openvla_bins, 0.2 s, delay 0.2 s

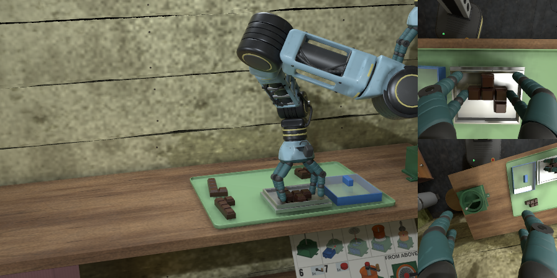R 560 -212 1352, 4 96 28, -100 3 3, 112, tips 19 -66 131, 19 66 131, -19 66 131, -19 -66 131. L 226 134 1291, 9 99 8, -98 10 -19, 83, tips 19 50 131, 19 -49 131, -19 -42 131, -19 42 131. Base. Camera 535, -4 -96 -28

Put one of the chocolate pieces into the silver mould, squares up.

128 128 128 128 128 128 255 128 128 128 128 128 128 128 128 128 128 128 128 129 124 127 128 128 128 194 128 129 128 128 126 128 128 125 128 128 131 128 128 128 128
